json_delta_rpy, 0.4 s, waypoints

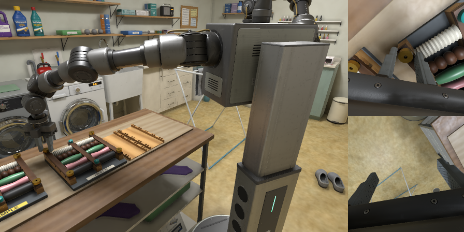R 339 -187 453, 0 0 -100, 0 100 0, 110. L 328 818 77, 0 0 -100, -38 -93 0, 33. Base. Camera -610 589 582, 85 -34 -40, -36 -93 1

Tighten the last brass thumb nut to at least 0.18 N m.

{"right": {"position": {"x": 0.4, "y": -0.6, "z": 0.0}}, "left": {"position": {"x": 0.1, "y": 0.1, "z": 25.6}, "rotation": {"roll": 0.0, "pitch": 0.0, "yaw": -0.1}, "grip": 0.66}}
